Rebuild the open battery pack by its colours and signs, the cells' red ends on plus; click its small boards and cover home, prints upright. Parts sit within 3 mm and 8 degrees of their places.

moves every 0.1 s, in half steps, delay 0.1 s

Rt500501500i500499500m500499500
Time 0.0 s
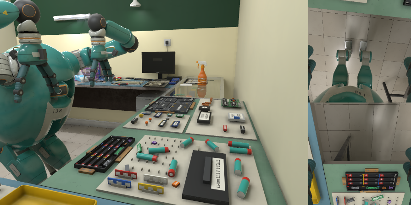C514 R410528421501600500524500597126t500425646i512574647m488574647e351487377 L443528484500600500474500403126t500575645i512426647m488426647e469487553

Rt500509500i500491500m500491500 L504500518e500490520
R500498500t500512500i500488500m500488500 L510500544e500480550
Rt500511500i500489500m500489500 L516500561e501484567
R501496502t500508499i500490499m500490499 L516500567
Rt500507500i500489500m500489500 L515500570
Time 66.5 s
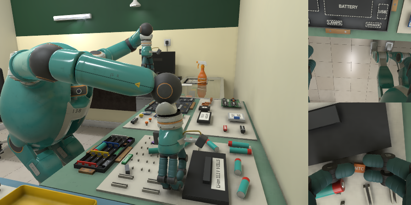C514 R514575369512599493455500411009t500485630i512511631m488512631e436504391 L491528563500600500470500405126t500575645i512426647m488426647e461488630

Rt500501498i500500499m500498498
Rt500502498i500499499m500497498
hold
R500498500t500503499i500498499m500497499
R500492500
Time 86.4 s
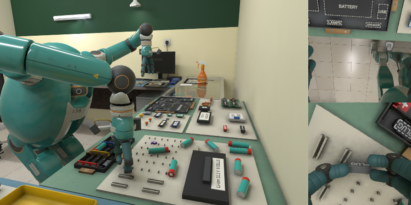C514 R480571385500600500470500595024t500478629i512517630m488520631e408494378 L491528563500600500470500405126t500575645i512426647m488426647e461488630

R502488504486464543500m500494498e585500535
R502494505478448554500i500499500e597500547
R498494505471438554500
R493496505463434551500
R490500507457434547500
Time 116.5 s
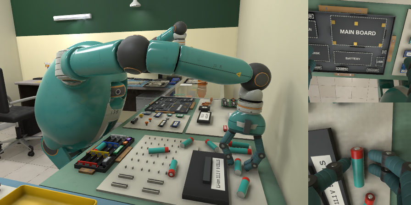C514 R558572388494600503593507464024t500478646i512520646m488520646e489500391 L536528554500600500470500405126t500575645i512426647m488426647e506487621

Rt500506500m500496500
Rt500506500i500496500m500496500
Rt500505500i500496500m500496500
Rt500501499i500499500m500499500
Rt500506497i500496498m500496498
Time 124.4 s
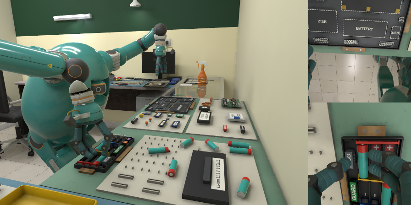C514 R461565398519598493408520534024t500479646i512520647m488520647e381490387 L510528572500600500470500405126t500575645i512426647m488426647e481488639

R591474528503576507500
R601480530502584505500
R602486529503586503500e638484507
R601492530505586502500
R602494529505586502500
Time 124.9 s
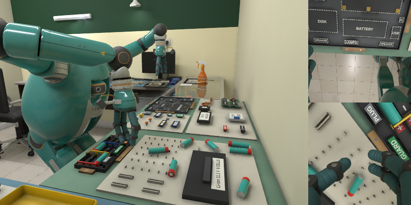C514 R486560405506599488455513588024t500479646i512520647m488520647e418487386 L511528572500600500470500405126t500575645i512426647m488426647e481488639

R603498531505586502500
R601500530506586499500
R601502530505586498500e600508548
R602504527505586496500e594506555
R602506527504586494500e587512558
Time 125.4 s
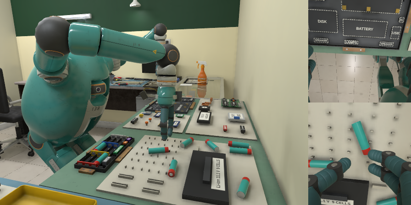C514 R514560413497600494534507594024t500479646i512520647m488520647e448488398 L510528572500600500470500405126t500575645i512426647m488426647e481487639

R600510528504584494500e582522562
R598514529504584494500e580528568
R597516527503582492500e574534574
R582514523501570493500e562532571
R557516514500550496500e545530557
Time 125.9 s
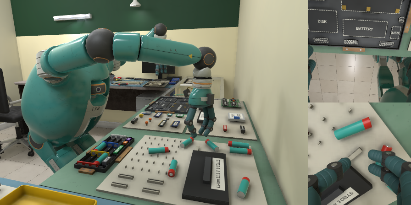C514 R541563421499600500590501543024t500479646i512520647m488520647e470496417 L511527572501600500470500405126t500575645i512426647m488426647e481488639

R534510507499530498500e526522539
R513502501499512498500e509504516
R502502499
hold
hold
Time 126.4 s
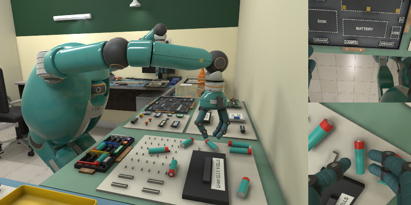C514 R547565422500600500597500524024t500479646i512520647m488520647e473499423 L510528572500600500470500405126t500575645i512426647m488426647e481488639

R501510493500502500500
R503520488
R502528490500502500500
R502528495
R502522499
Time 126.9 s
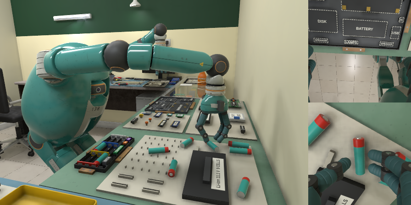C514 R548569420500600500597500523024t500479646i512520647m488520647e474502423 L511528572500600500470500405126t500575645i512426647m488426647e481488639

R501514502
R500508500
hold
hold
hold
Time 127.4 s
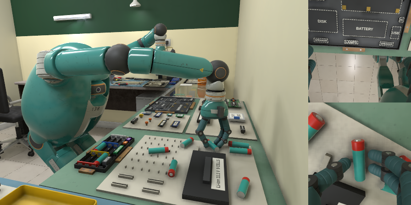C514 R548572420500600500597500523024t500479646i512520647m488520647e474504423 L511528572500600500470500405126t500575645i512426647m488426647e481488639

Rt500505500i500495500m500495500
hold
Rt500505500i500495500m500495500
Rt500505500i500495500m500495500
Rt500501500i500495500m500495500
Rt500503499i500498499m500498499
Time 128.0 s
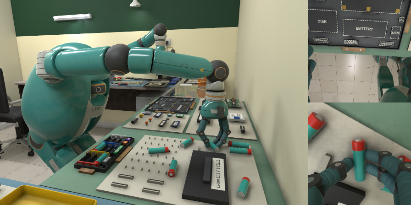C514 R548572420500600500597500523015t500483646i512515647m488515647e474504423 L511528572500600500470500405126t500575645i512426647m488426647e481488639

Rt500508497i500495498m500495498
Rt500513494i500492496m500492496
R500498500t500514494i500491496m500491496
R500490500t500514494i500490496m500490496
R500480500t500513495
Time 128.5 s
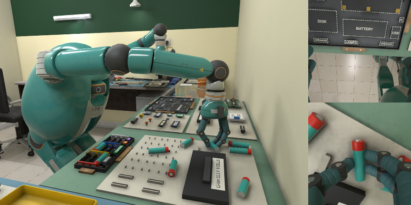C514 R548571420500600500597500523012t500485645i512514646m488514646e474503423 L511528572500600500470500405126t500575645i512426647m488426647e481488639

R500470500
R487466499499488498500
R462468499500464496500
R437474495504444494500e436452419
R417478495505430496500
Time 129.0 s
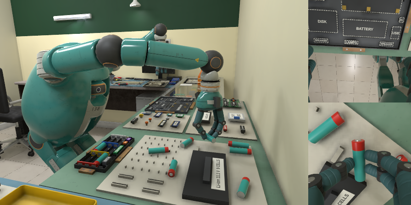C514 R541563420503600501589497546012t500485645i512514646m488514646e465495412 L511528572500600500470500405126t500575645i512426647m488426647e481488639

R404482494505418498500
R400488496507414497500
R398492497507414497500e414488437
R398496497508414499500e417490449
R400498496509416500500e422498458
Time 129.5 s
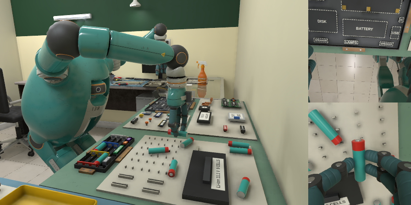C514 R513560419504600508529491595012t500485645i512514646m488514646e441489393 L510528572500600500470500405126t500575645i512426647m488426647e481488639

R399502494508414503500e426500465
R400504496508414503500
R400506496508414503500
R400506496508414503500
R403508497507416506500
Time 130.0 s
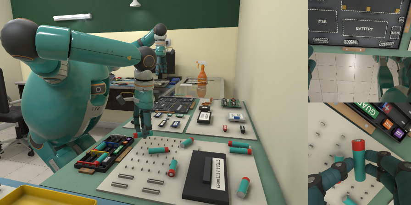C514 R485561418493599514451485586012t500485645i512514646m488514646e420490385 L511528572500600500470500405126t500575645i512426647m488426647e481488639

R404512496505416507500
R406516495505416507500
R416518498505426507500
R438514499502446504500
R462510499501466502500
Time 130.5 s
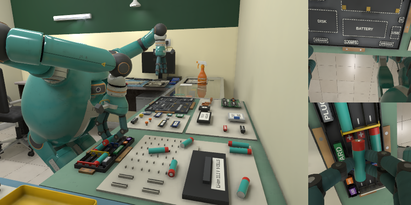C514 R462565418481598507408480534012t500485645i512514646m488514646e407491383 L510528572500600500470500405126t500575645i512426647m488426647e481488639

R485504500501484502500
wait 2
R500500500
hold
R500502500
R503506501
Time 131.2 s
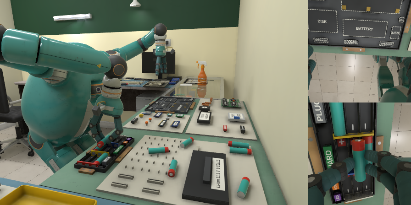C514 R460566418480598506406479528012t500485645i512514646m488514646e406491383 L510528572500600500470500405126t500575645i512426647m488426647e481488639

R503510501500502500500
R500512500
R500512500
R500512500
R500510500497500499500
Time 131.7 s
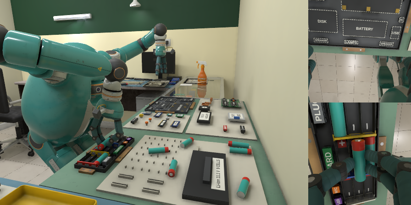C514 R460569418480598506406479528012t500485645i512514646m488514646e407492383 L510528572500600500470500405126t500575645i512426647m488426647e481488639

R500506500
R500502500500500500500
hold
R500500500
hold
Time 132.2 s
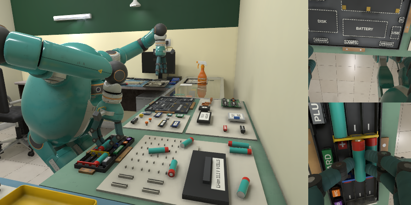C514 R460570418480598506406479529012t500485645i512514646m488514646e407492383 L511528572500600500470500405126t500575645i512426647m488426647e481488639

Rt500511495i500492497m500492497
Rt500505498i500497499m500497499
Rt500499500i500501500m500501500
Rt500498500i500502500m500502500
Rt500497500i500503500m500503500
Rt500495500i500505500m500505500
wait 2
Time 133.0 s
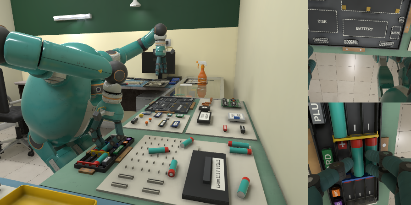C514 R460570418480598506406479529020t500481645i512518646m488518646e407492383 L511528572500600500470500405126t500575645i512426647m488426647e481488639

hold
R500492500
R503480501
R524468505499514498500e511486504
R555460506498534495500
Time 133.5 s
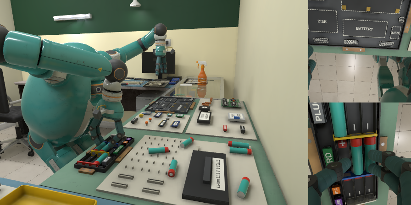C514 R461567418480598506407480530024t500479645i512520646m488520646e408490384 L510528572500600500470500405126t500575645i512426647m488426647e481488639

R585462511497550493500
R602470514495558493500
R612476516495560493500
R615484517495562493500
R616490517493562494500e588494531
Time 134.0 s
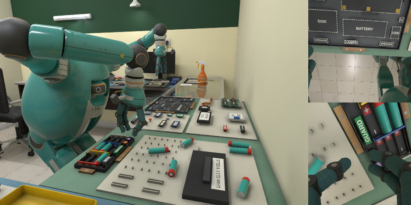C514 R487558421490599510432486572024t500479645i512520646m488520646e427490387 L511528572500600500470500405126t500575645i512426647m488426647e481488639

R616494517491562495500
R616496517491562495500
R616502517491562495500
R616506517491560495500
R615508517492560497500e593512573
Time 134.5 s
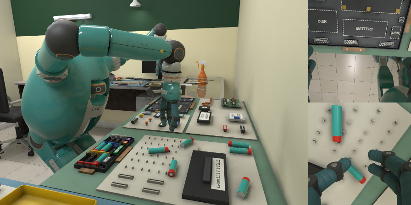C514 R519557425498600506484494598024t500479645i512520646m488520646e453491400 L511528572500600500470500405126t500575645i512426647m488426647e481488639

R610512517491558500500e589514583
R603516516491554500500e584526592
R584516513493546499500e568530586
R560516507495534498500e548526569
R534512503497520499500
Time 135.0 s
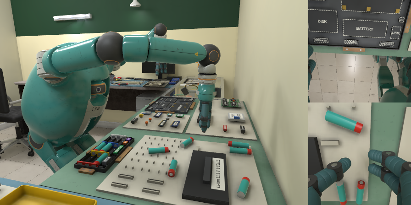C514 R546560429500600500532500595024t500479645i512520646m488520646e474497423 L511528572500600500470500405126t500575645i512426647m488426647e481487639

hold
R504500498
hold
hold
hold
B506500500
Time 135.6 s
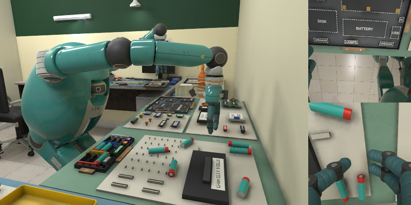C514 R549562429500600500538500593024t500479645i512520646m488520646e475499426 L511528572500600500470500405126t500575645i512426647m488426647e481488639

B519499500
B533499500
B542498500
B543498499
B533499499
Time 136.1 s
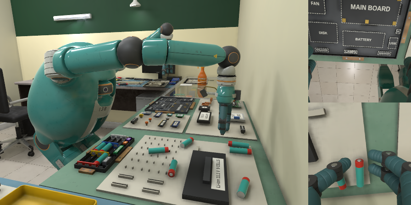C514 R564562424500600500538500593024t500479645i512520646m488520646e491499420 L525528567500600500470500405126t500575645i512426647m488426647e497488633

B516500500
hold
hold
hold
hold
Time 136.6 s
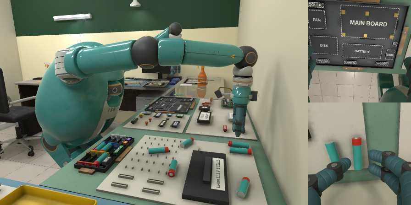C514 R569561422500600500538500593024t500479645i512520646m488520646e495499419 L530527565501600500470500405126t500575645i512426647m488426647e501487632

hold
hold
R498498501
hold
hold
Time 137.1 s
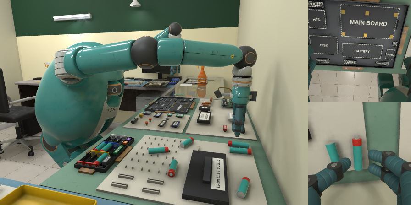C514 R569562422500600500538500593024t500479645i512520646m488520646e495499419 L530528565500600500470500405126t500575645i512426647m488426647e501488632

R502514495
R505528491500502500500
R506538493
R503540497
R501532497
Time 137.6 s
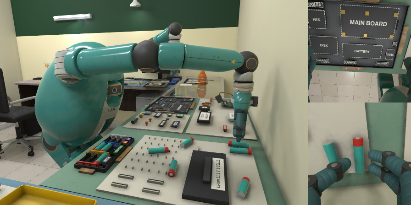C514 R570568421500600500539500592024t500479645i512520646m488520646e496503420 L531528565500600500470500405126t500575645i512426647m488426647e501488632

R500522500
R500510500
hold
hold
Rt500504500i500496500m500496500
Rt500505500i500495500
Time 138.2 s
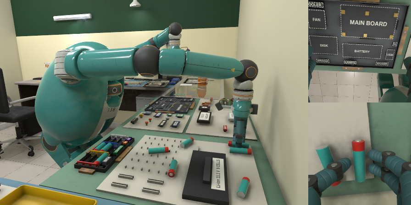C514 R570572420500600500539500592023t500479645i512520646m488520646e496505420 L531528565500600500470500405126t500575645i512426647m488426647e501488632

Rm500495500
Rt500505500i500495500m500495500
Rt500505500i500495500m500495500
Rt500501500i500499500m500499500
Rt500505497i500497498m500497498
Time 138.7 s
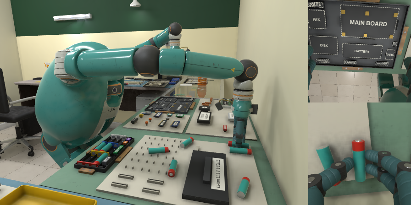C514 R570572420500600500539500592014t500484646i512515647m488515647e496505420 L531528565500600500470500405126t500575645i512426647m488426647e501487632

Rt500510495i500493497m500493497
R500500500t500513494i500490496m500491496
R500494500
R500484500m500491497
R500474500
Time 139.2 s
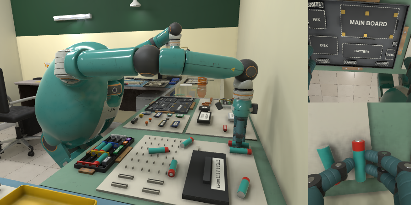C514 R570570420500600500539500592012t500485645i512514646m488514646e496504420 L531528565500600500470500405126t500575645i512426647m488426647e501488632

R496466500500496500500
R472462501500476500500
R445460500498456501500e456448434
R424464501496444500500
R408474503496436500500
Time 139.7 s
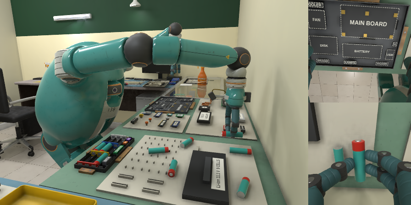C514 R560561421501600497511503599012t500485645i512514646m488514646e487494407 L531528565500600500470500405126t500575645i512426647m488426647e501487632

R397484504496428502500
R386488504496420502500e417470430
R377494504496416502500e408472434
R373502503496414500500
R373508503497412499500
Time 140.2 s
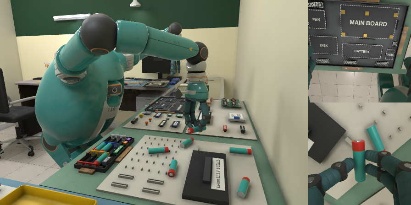C514 R528558422505600494440508580012t500485645i512514646m488514646e462487388 L531528565500600500470500405126t500575645i512426647m488426647e501487632

R376516502497416499500
R388520503497424499500
R418520503500442500500
R451516502501462502500
R477508502501482502500
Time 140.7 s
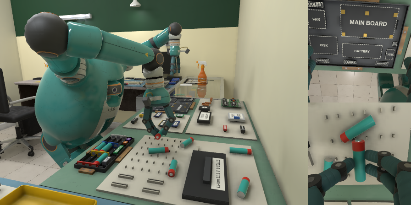C514 R502563423510599497405511530012t500485645i512514646m488514646e441488379 L530528565500600500470500405126t500575645i512426647m488426647e501487632

R494502501
hold
hold
B498500500
B488500500
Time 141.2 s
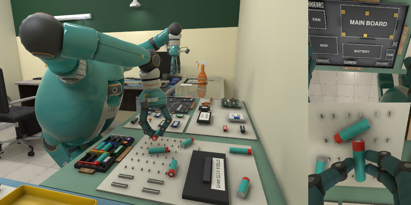C514 R502563423510599497405510528012t500485645i512514646m488514646e439488379 L531528565500600500470500405126t500575645i512426647m488426647e501487632

B473500500
B459500500
B450499500
B447499501
B451500501
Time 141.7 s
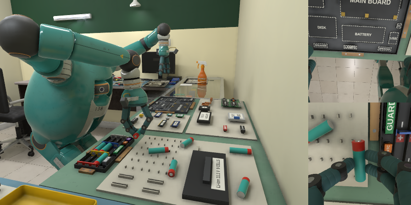C514 R480563429510599497405510528012t500485645i512514646m488514646e419488385 L509528571500600500470500405126t500575645i512426647m488426647e480487638

B462500500
B476500500
hold
hold
hold
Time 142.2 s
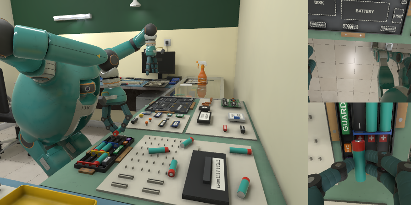C514 R469563433510599497405511528012t500485645i512514646m488514646e408488388 L498528574501600500470500405126t500575645i512426647m488426647e468487642

hold
hold
hold
hold
R498506501
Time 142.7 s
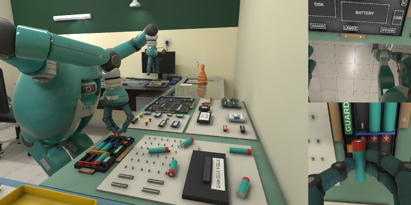C514 R470563433510599497405510528012t500485645i512514646m488514646e408488388 L499528574500600500470500405126t500575645i512426647m488426647e469487642

R494510501
R496518500
R498524501
R500524500
R500520500
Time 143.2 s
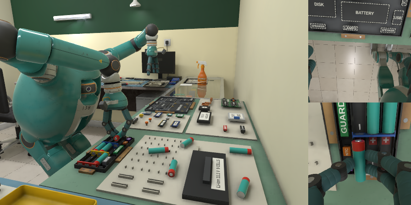C514 R469568433510599497405510528012t500485645i512514646m488514646e409490388 L498528574500600500470500405126t500575645i512426647m488426647e469487642

R500516500
R500510500
hold
Rt500510496i500490496m500491496
R500500500
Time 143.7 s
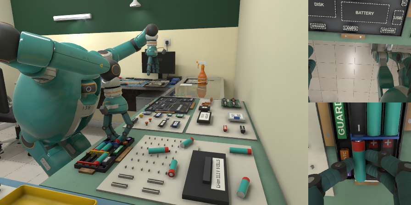C514 R469570433510599497405510528012t500485645i512514646m488514646e409491388 L498528574500600500470500405126t500575645i512426647m488426647e469487642

hold
Rt500508497i500493497m500493497
Rt500503499i500498499m500498499
Rt500499500i500501500m500501500
Rt500498500i500502500m500502500
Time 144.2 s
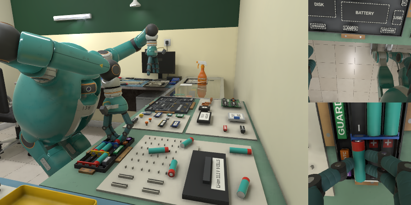C514 R469571433510599497405510528014t500484645i512515646m488515646e409491388 L498528574500600500470500405126t500575645i512426647m488426647e469487642

Rt500497500i500503500m500503500
Rt500496500i500505500m500504500
Rm500504500
Rt500497500
R500498500m500502501
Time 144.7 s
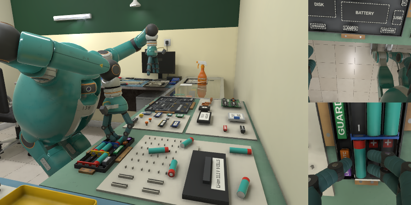C514 R469570433510599497405510528022t500480645i512519646m488519646e409491388 L498528574500600500470500405126t500575645i512426647m488426647e469487642

R500488500
R504478500500502500500
R528466499501506502500
R557460497502512504500
R583464494501516506500
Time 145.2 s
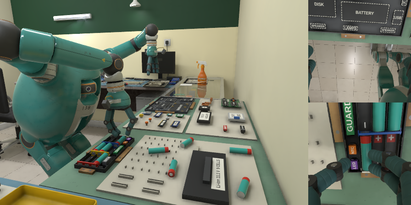C514 R475563432509600497406509533024t500479645i512520646m488520647e413489389 L498528574500600500470500405126t500575645i512426647m488426647e469487642

R600474493501518506500e579494531
R609484494502518505500e584498537
R610492491502518504500e581506541
R610500491502520504500e587514549
R610508491502520504500e582520553
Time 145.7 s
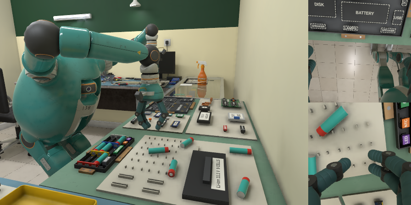C514 R504560430502600499413502549024t500479645i512520646m488520647e436491400 L498528574500600500470500405126t500575645i512426647m488426647e469488641

R608514492503518503500e580524559
R599520492501518502500
R574520494500514500500
R548518494499510498500
R524512496
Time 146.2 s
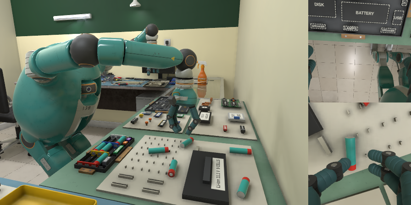C514 R527564428499600501421499561024t500479645i512520646m488520647e454498415 L498528574500600500470500405126t500575645i512426647m488426647e469488641

hold
hold
R499500498500500500500
hold
hold
